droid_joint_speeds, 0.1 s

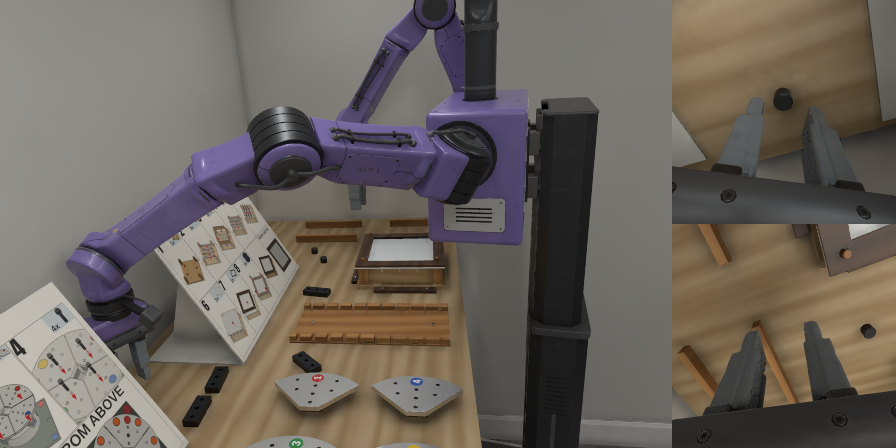R joints 166 -11 9 130 24 -40 11, 380 -180 131, 0 0 -100, 0 100 0, 34. L joints 118 45 14 61 -20 -70 -13, 558 527 47, 0 0 -100, 34 94 0, 34. Torso joints 777. Base. Camera -39 1061 531, 35 -88 -33, -94 -34 -8

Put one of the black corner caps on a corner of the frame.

[0.00, 0.00, 0.00, 0.00, 0.00, 0.00, 0.00, 0.64, -0.15, 0.03, 0.00, 0.03, -0.06, 0.20, -0.08, 0.64, 0.000, 0.000, 0.000, 0.00]
